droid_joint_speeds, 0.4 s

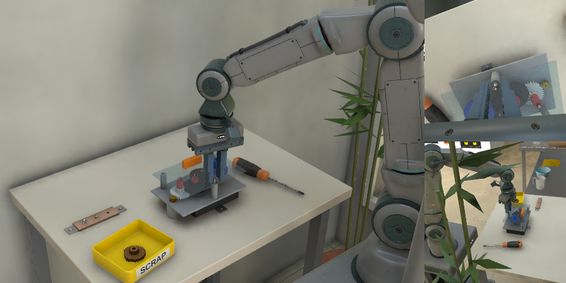R joints -26 7 8 115 -1 59 -134, 390 225 949, 0 0 -100, 19 98 0, 16. Torso joints 397. Camera -422 875 1617, 68 -54 -49, -61 -79 2

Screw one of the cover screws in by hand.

[-0.06, -0.01, -0.06, 0.01, 0.01, 0.00, 0.99, 1.00, 0.000]
